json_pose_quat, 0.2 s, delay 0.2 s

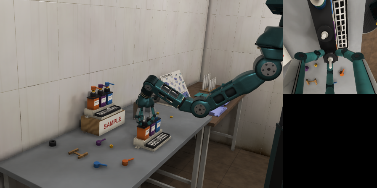R 600 -189 134, -1 0 -100, -36 93 0, 36, tips 0 -26 151, 23 13 152, -23 13 152. Base. Camera 609 1256 702, 1 -96 -28, -100 -3 6
{"arm": {"position": [0.600, -0.189, 0.134], "rotation": [0.003, 0.182, -0.983, 0.000], "gripper": 0.036, "thumb": [0.000, -0.026, 0.151], "index": [0.023, 0.013, 0.152], "middle": [-0.023, 0.013, 0.152]}, "base": [0.000, 0.000, 0.000]}

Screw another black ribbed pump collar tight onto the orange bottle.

{"arm": {"position": [0.600, -0.190, 0.134], "rotation": [0.000, 0.474, -0.881, 0.003], "gripper": 0.034, "thumb": [0.000, -0.021, 0.153], "index": [0.024, 0.014, 0.152], "middle": [-0.023, 0.013, 0.153]}}
